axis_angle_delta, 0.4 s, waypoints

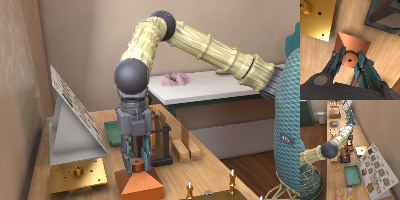R 713 61 87, 0 0 -100, -100 -1 0, 35. Camera 846 747 462, -24 -93 -28, -97 26 -4

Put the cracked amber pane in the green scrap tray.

position: 0.0 0.0 0.0; rotation: -0.09 -0.05 -0.99 0.7; gripper: 5.0
